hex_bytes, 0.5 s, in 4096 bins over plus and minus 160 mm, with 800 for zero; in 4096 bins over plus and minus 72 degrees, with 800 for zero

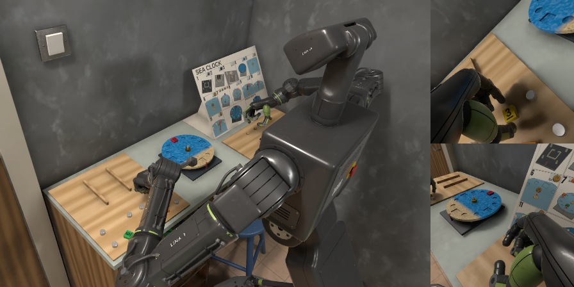R 226 769 1135, -23 77 -60, -96 -9 26, 13, tips 17 27 107, 17 67 108, 6 43 74, -10 40 66, -21 39 60. L -126 832 780, 0 100 1, 63 0 -77, 20, tips 15 -23 125, 15 -71 125, 6 -43 74, -10 -40 66, -21 -39 59. Base. Camera 864, 6 61 79, 100 -9 0

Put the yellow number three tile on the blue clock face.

800800800800800800DB98008008008008008008008008008008008008008008008057FE859800800800D728017BB80080182E800800800800800800800800800800800800800
